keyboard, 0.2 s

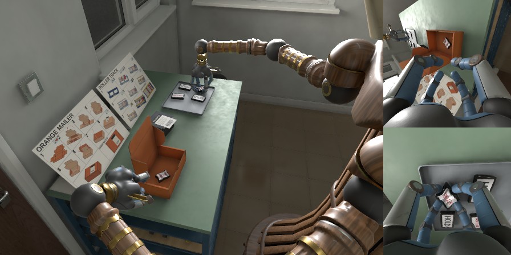R 48 935 1413, 0 100 0, -91 0 -41, 46, tips 0 -31 179, 30 0 178, 1 35 179, -30 0 178. L -208 759 546, 20 71 67, 53 50 -69, 34, tips 0 27 178, 26 0 178, 0 -27 179, -27 0 179. Base. Camera 1783, -1 67 74, 100 2 0

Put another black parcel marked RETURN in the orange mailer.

R> r16 x15
